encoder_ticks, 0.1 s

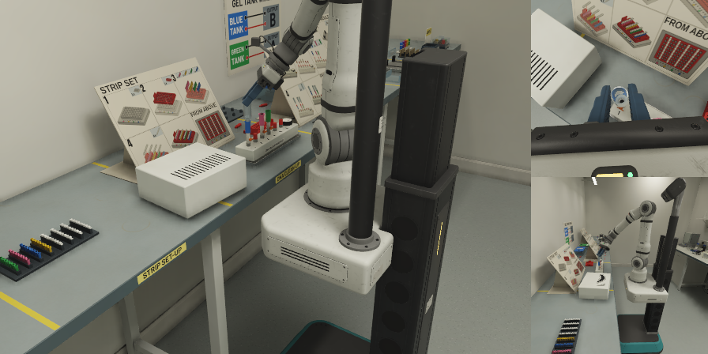R joints 38 -6 138 -126 -52 -111, 407 -91 1045, 51 41 -75, 61 -79 -2, 23. Torso joints 458. Base. Camera -444 1002 1463, 53 -73 -43, -82 -58 -2
2483,1976,3617,616,1454,781,23,458,0,0,2048

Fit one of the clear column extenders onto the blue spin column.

2482,1982,3622,623,1461,769,21,458,0,0,2048
